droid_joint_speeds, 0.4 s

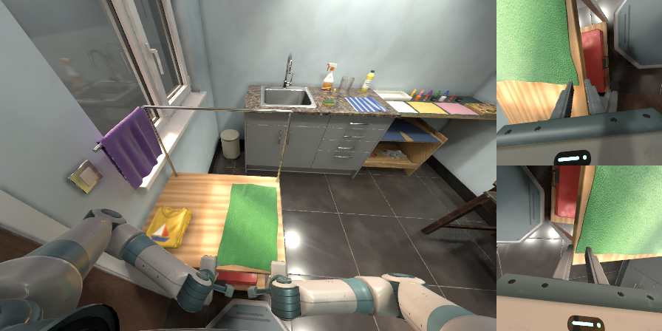R joints 24 29 -93 131 -2 -101 3, 304 -83 849, 40 0 -92, 92 0 40, 27. L joints 45 35 -119 134 3 -94 23, 304 152 847, 40 0 -91, -91 1 -40, 27. Torso joints 901. Base. Head 4 45. Camera 135 6 1629, 70 5 -71, 7 -100 0

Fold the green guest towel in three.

[0.05, -0.01, 0.08, 0.05, 0.20, -0.06, -0.03, 0.79, 0.08, 0.01, 0.07, 0.04, 0.21, 0.01, -0.04, 0.79, 0.001, 0.000, 0.000, 0.000, 0.00, 0.00]
